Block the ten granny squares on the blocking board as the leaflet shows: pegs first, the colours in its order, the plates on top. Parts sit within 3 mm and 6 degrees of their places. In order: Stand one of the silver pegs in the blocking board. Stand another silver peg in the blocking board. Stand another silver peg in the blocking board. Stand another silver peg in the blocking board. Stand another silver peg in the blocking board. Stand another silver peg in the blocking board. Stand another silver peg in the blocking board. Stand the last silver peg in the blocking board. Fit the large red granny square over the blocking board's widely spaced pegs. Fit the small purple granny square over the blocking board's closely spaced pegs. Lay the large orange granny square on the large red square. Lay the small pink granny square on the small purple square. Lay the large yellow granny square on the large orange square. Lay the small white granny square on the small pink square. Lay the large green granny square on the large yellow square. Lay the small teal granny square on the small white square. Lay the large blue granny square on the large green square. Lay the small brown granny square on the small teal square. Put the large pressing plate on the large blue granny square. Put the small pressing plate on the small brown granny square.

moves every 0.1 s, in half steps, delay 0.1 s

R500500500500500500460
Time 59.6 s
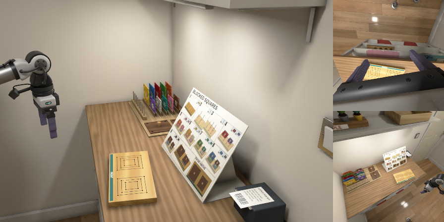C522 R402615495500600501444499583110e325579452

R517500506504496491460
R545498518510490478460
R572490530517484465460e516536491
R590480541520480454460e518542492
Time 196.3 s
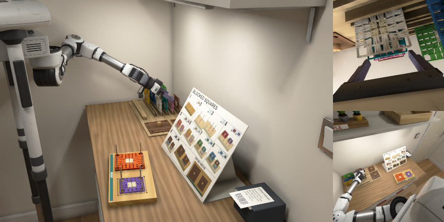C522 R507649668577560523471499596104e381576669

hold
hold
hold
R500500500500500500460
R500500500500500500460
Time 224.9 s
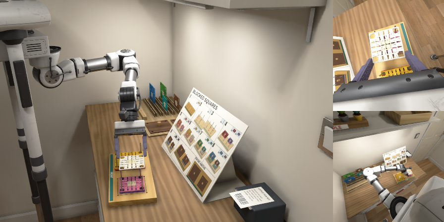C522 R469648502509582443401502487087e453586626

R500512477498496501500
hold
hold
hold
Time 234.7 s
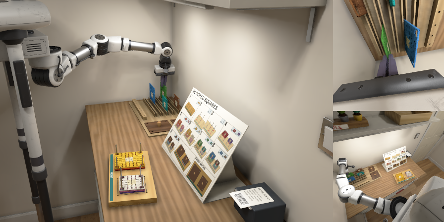C522 R495643703492596525405500470004e415574659

R504408470
R507406440
R509422407
R507446383497500502500
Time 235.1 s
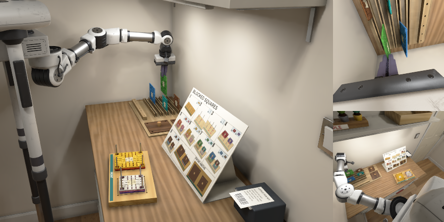C522 R496625696492596525405500470004e414564658

R503470372494500501500e493476495
R497488366485496502500e496494500
R489504361474494503500e500508504
R485514357465488504500
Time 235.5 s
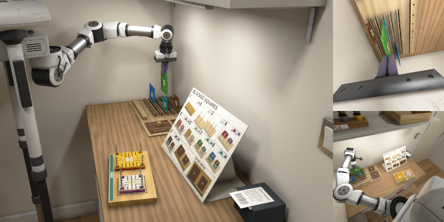C522 R496617669491597521405498469004e412558656

R480522357457480506500
R474526358451474507500
R470532358448466509500
R467532358448460514500
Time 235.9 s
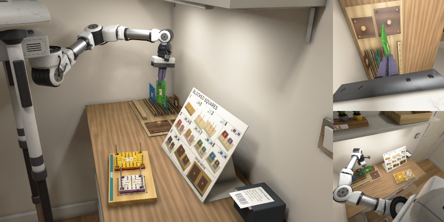C522 R492621639487599491410485459004e411563658

R463532360445458517500
R463532362446458522500
R462532365446458526500e479570519
R460530366448460530500
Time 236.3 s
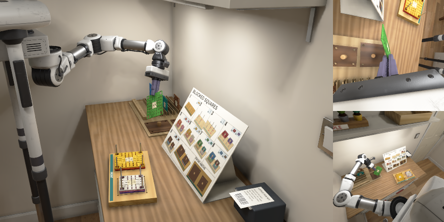C522 R485628609485586451428457445004e407576663

R458530367450462533500
R457530368450466538500
R457530373451470539500
R458528374454474540500
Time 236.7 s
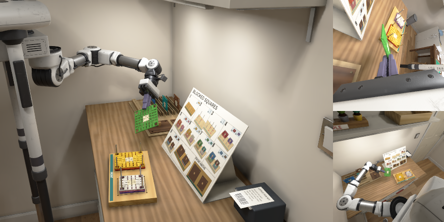C522 R476634580485559420458423452004e404592666

R458528374457478538500
R460530378463482535500
R463532387468486532500
R471532408475490526500
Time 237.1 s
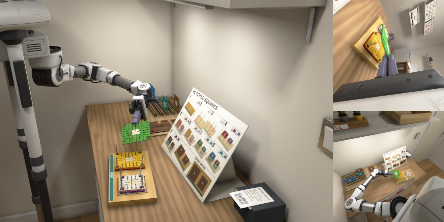C522 R466640553487527405488404474004e403613663

R479532436486494515500
R488524463
R497512486
R501504497
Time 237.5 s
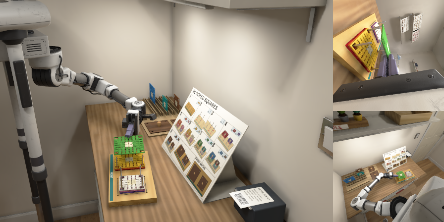C522 R461646538489514402501401486004e404624658

hold
hold
R500502500
R498504501498498501500
R499508503
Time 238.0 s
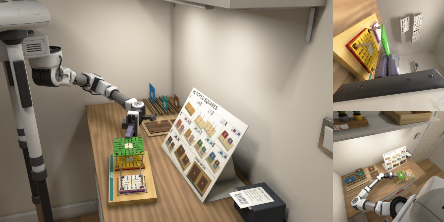C522 R462646538489514402501401486004e404625658

R500510500
R500512500
R500512500
R500512500
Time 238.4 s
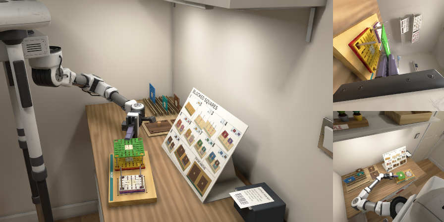C522 R461648538490513401502401486004e403626658

R500512500
R500512500
R500510500
R500512500
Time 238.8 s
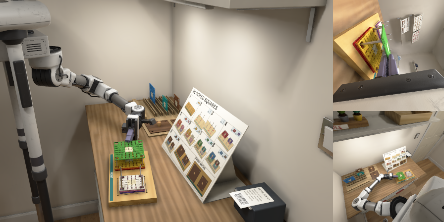C522 R461651538490513401502401486004e403628657

R502512499502500499500
R502512499
R499512498
R499512498502500499500
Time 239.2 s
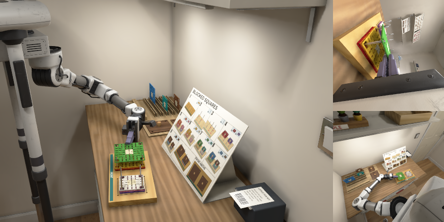C522 R462653538490514402501401486004e403628657

R502510499503500501500
R502512499
R500512500
R500512500502500499500
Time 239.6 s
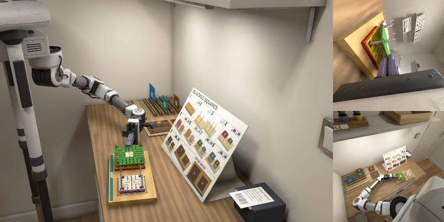C522 R462656538490515402502401484004e404629656

hold
hold
hold
R500500500500500500512
hold
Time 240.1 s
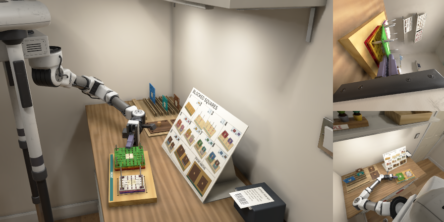C522 R462658538490516402501401484004e404629656

hold
hold
R499500498509500499500
R499502498527500498500
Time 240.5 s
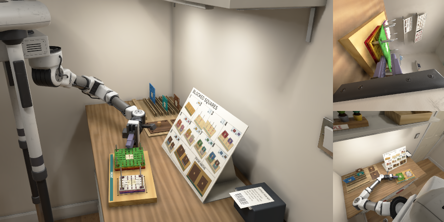C522 R462658538490516402501401484016e404629656

R499504498541500495500
R500502500545500495500
R501502502544500496500
R500502504542500497500
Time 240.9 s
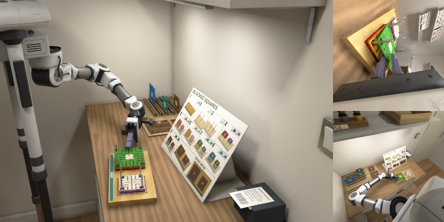C522 R462658538491541409499409459016e415608659

R499496510535500496500
R499486514526500497500
R501474522517500497500
R502458527511500499500
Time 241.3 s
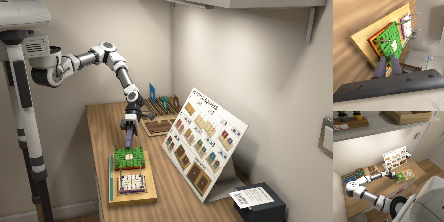C522 R462657540492563423497423437016e425581655

R502458524
R500478512
R499494503
hold
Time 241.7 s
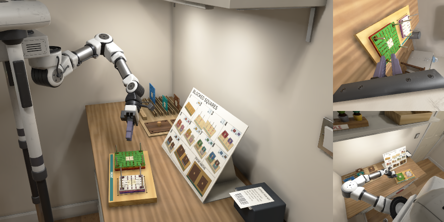C522 R462650544493567426496426433016e421573656

hold
hold
hold
R508508518505508485540
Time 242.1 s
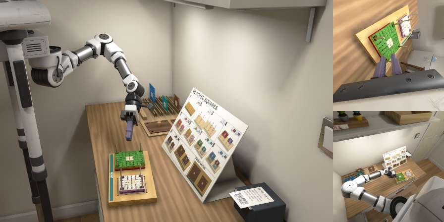C522 R462650544492567426496426433016e421573656

R517514541509516467540
R525518568512524449540
R533520590519534436540
R539518600526540430540
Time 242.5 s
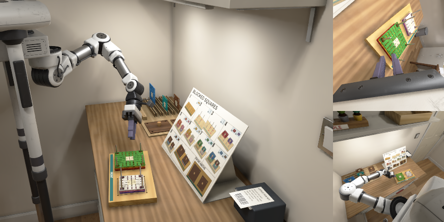C522 R465652552500572430473433431026e416572659

R539516604531542429540
R538512607536542433540
R539508609539544436535
R539504609544546440500e451474507
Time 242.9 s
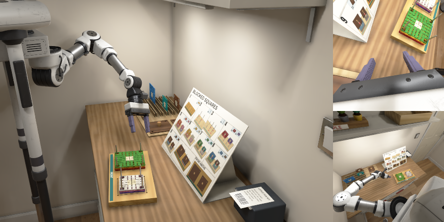C522 R473656575521581444427475437083e402570664

R538502610548546443500e457468502
R536500611553546447500e459468501
R533498610555546450500e455490505
R530494609558546456500e454504508
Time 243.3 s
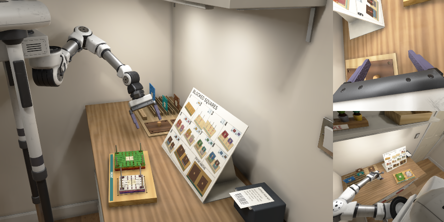C522 R482656599540584463410529468104e392564665

R530492609562546460500e461492504
R528488609567544464500e469494502
R525486608569544467500e460508507
R522484607571542471500e464506505
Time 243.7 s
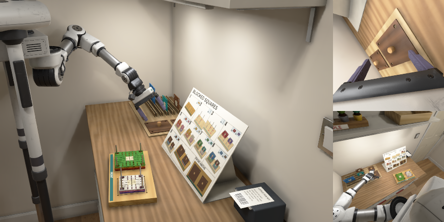C522 R488655622557581484422559520104e384564666

R518482605574540476500e475502501
R516478601575538482500e476506502
R513476599577536486500e467526507
R507476588572532489500e461538508
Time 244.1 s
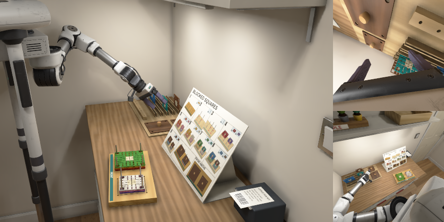C522 R492650645569572506447545571104e377565667

R504478579565526493500e461540508
R503484558551520496500e472534507
R503490537537512500500e489520504
R502496520519506501500
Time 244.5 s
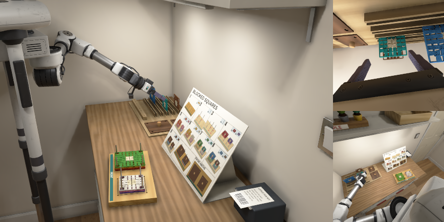C522 R493646662576561523466507594104e370572668

hold
hold
hold
R511510503
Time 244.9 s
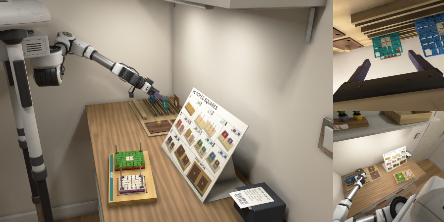C522 R494645664577559526469499595104e370572668

R523518508
R526520508
R523518508
R514510504
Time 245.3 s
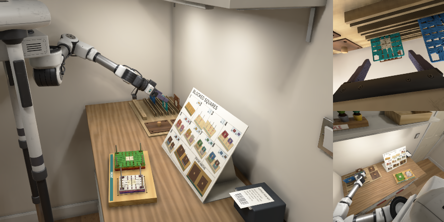C522 R498649665577559526469499595104e373575669

hold
hold
hold
R500500500502500499460
R500500500502500499460
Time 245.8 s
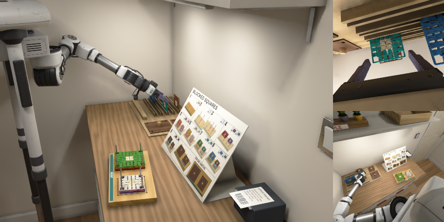C522 R499650666577559526469499595104e375576669

R500500500500500500460
R500500500498500501460
R500500500500500500490
R500500500500500500490
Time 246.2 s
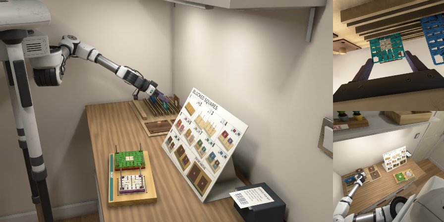C522 R499650666577559526469499595087e375577669

R500486500500500500490
R500462500
R500446496
R499444487e487468494
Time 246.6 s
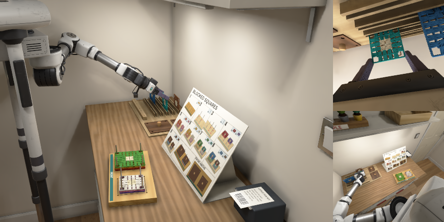C522 R499645666577558526469499595087e375573669

R500456463494500501500e491482496
R498474428483500503500
R494490397472500507500
R491502376462500510500
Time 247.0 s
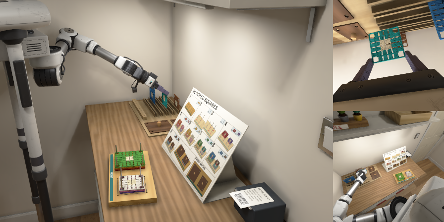C522 R499636655576562521468506595087e374567667

R488506366455498514500
R483510367450496517500
R481510366449492520500
R476510366448490523500
